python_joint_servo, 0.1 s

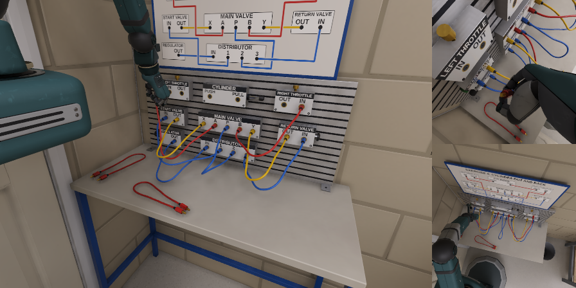R joints -20 42 106 13 112, 593 218 262, 25 69 -68, 17 -73 -66, 0, tips 17 40 106, 20 50 107, 6 46 62. Torso joints 787. Camera -59 -391 466, 81 43 -39, 47 -88 2
arm.servo_j([-0.343, 0.737, 1.849, 0.223, 1.948])
arm.gripper.move(0.000)
arm.move_thumb(0.017, 0.040, 0.106)
arm.move_index(0.020, 0.050, 0.107)
arm.move_middle(0.006, 0.046, 0.062)
torso.move(0.787)

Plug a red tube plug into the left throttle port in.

arm.servo_j([-0.354, 0.707, 1.987, 0.085, 1.806])
arm.move_thumb(0.021, 0.061, 0.092)
arm.move_index(0.024, 0.032, 0.093)
arm.move_middle(0.006, 0.045, 0.062)
